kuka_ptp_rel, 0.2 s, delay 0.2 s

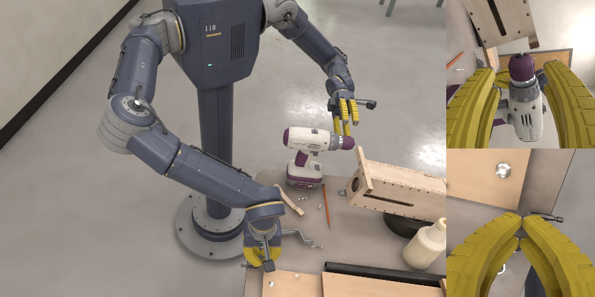R joints 95 26 -124 84 114 -66 -78, 670 -184 24, 8 2 -100, -48 -88 -5, 0. L joints -4 50 -13 138 -161 26 -74, 499 219 197, 81 -58 -4, 3 -2 100, 57. Camera 990 -453 852, -64 31 -70, 45 89 -1

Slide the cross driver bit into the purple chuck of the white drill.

R: PTP_REL {A1 -0.16, A2 2.67, A3 0.89, A4 3.95, A5 -7.37, A6 3.03, A7 -3.12}
R: GRIP(0.4)
L: GRIP(55.9)
